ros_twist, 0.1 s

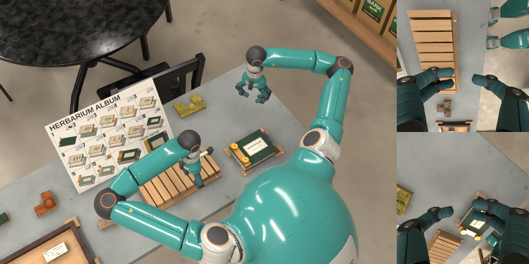R 438 -332 148, -2 0 -100, -92 -39 1, 30, tips 0 -24 130, 12 23 131, -12 23 131. L 346 74 154, -1 0 -100, -97 26 1, 30, tips 0 24 130, 12 -23 130, -12 -23 131. Base. Camera -264 577 1620, 42 -37 -83, -69 -72 -3

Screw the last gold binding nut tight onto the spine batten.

right_twist: {linear: {x: 0.024, y: -0.057, z: 0.014}, angular: {x: 0.00, y: 0.00, z: 0.00}}
right_gripper: {position: 0.030}
right_thumb: {thumb_x: 0.000, thumb_y: 0.000, thumb_z: 0.000}
right_index: {index_x: 0.000, index_y: 0.000, index_z: 0.000}
right_middle: {middle_x: 0.000, middle_y: 0.000, middle_z: 0.000}
left_twist: {linear: {x: 0.000, y: 0.000, z: 0.000}, angular: {x: 0.00, y: 0.00, z: 0.00}}
left_gripper: {position: 0.030}
left_thumb: {thumb_x: 0.000, thumb_y: 0.000, thumb_z: 0.000}
left_index: {index_x: 0.000, index_y: 0.000, index_z: 0.000}
left_middle: {middle_x: 0.000, middle_y: 0.000, middle_z: 0.000}
cmd_vel: {linear: {x: 0.000, y: 0.000}, angular: {z: 0.00}}
